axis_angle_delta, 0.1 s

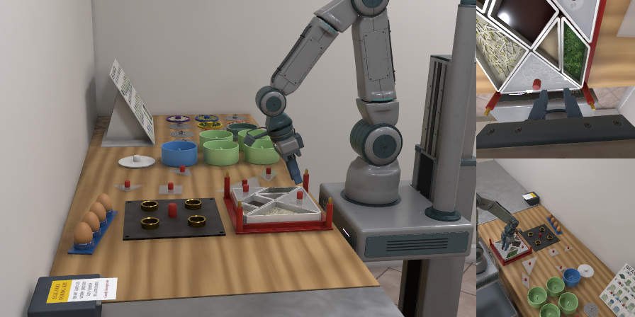R 275 -2 90, -34 -1 -94, 3 -100 0, 28. Base. Camera 672 1470 609, -15 -94 -30, -99 15 2

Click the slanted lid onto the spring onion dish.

position: 0.4 -6.0 -0.1; rotation: 0.04 -0.64 0.77 3.9
base: 0.0 0.0 0.0
